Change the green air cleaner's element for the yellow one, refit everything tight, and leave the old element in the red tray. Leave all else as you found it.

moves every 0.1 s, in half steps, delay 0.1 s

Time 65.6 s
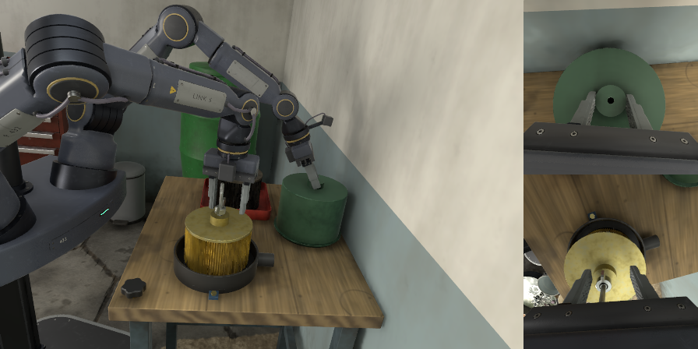C522 R492597424500600500599500486058e438520371 L548596471550587496492500400045e450506477

R538498499500486500500
R533498486501486498500
R523500473501486498500
R511500461501486498500
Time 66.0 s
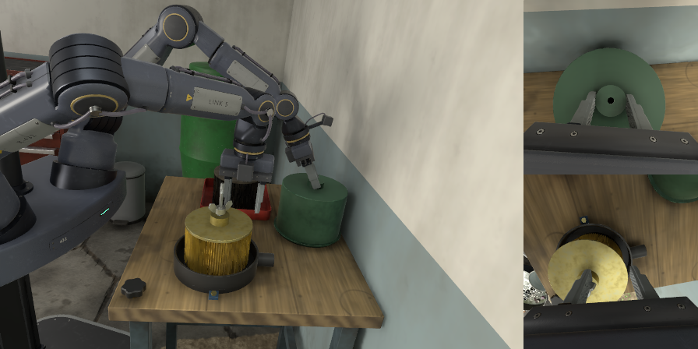C522 R500597425499600500600501496058e442524374 L548596471550587496492500400045e450506477

R500498456500486500500
R490498458498486499500
R476498470498486499500
R466498483500486500500
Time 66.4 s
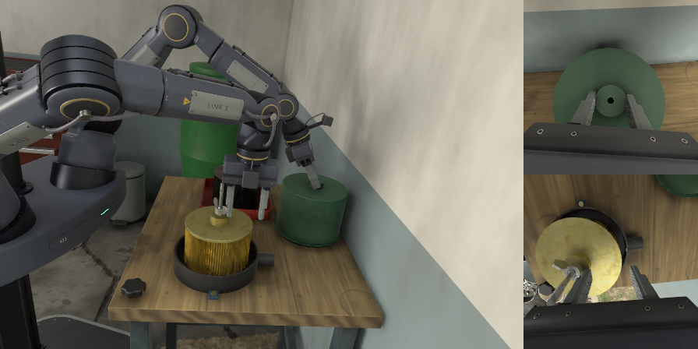C522 R501597417500600500600500506058e441524369 L548596471550587496492500400045e450506477

R456498496500486500500
R457500509500486500500
R463498523500486500500
R474498539502486501500
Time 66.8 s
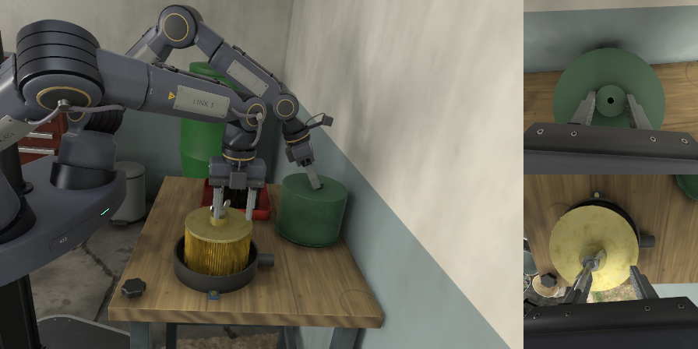C522 R494597416500600500599500515058e437520365 L548596471550587496492500400045e450506477

R482498549500486500500
R492500553500486500500e518516528
R506500546500486500500
R520500533502486501500
